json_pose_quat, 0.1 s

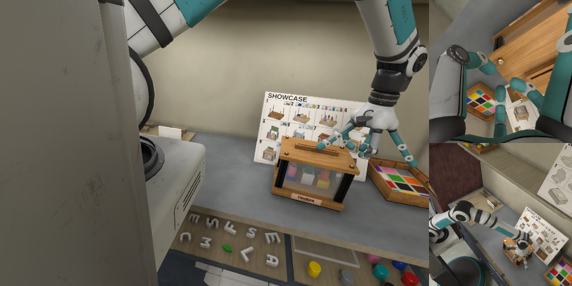R 465 -486 215, 0 0 -100, 100 -4 0, 30, tips 0 -23 133, 113 -37 129, 14 19 133, -13 18 133, -113 -36 129. Base. Camera -133 -192 486, 86 20 -46, 25 -97 6
{"arm": {"position": [0.465, -0.486, 0.215], "rotation": [0.001, -0.722, -0.692, -0.001], "gripper": 0.030, "thumb": [0.000, -0.023, 0.133], "index": [0.113, -0.037, 0.129], "middle": [0.014, 0.019, 0.133], "ring": [-0.013, 0.018, 0.133], "little": [-0.113, -0.036, 0.129]}, "base": [0.000, 0.000, 0.000]}

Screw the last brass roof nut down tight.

{"arm": {"position": [0.465, -0.486, 0.207], "rotation": [0.002, -0.570, -0.822, -0.001], "ring": [-0.014, 0.018, 0.133], "little": [-0.113, -0.037, 0.129]}}
